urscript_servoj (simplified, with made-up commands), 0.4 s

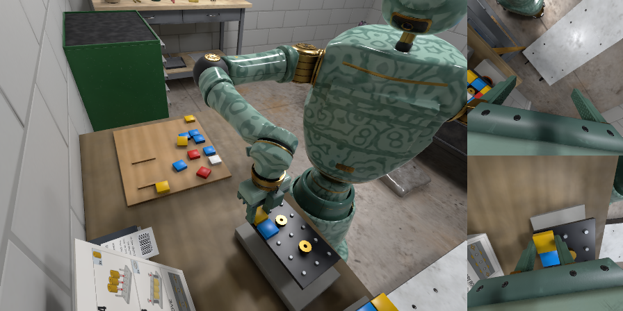R joints 105 42 -97 100 124 -102 33, 518 -200 123, 0 0 -100, -84 55 0, 37. L joints 103 58 -71 94 -145 145 159, 506 356 257, 0 0 -100, 0 100 0, 110. Torso joints 263. Base. Camera 882 -148 625, -70 -25 -67, -40 91 7
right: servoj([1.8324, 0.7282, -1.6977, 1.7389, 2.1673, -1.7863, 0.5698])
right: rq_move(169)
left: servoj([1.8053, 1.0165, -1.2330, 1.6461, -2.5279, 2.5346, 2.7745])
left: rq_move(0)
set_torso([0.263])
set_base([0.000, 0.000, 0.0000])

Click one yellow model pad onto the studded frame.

right: servoj([1.8494, 0.7252, -1.7298, 1.7380, 2.1605, -1.7549, 0.5546])
right: rq_move(254)
left: servoj([1.8144, 1.0160, -1.2361, 1.6455, -2.5289, 2.5406, 2.7709])
set_torso([0.261])
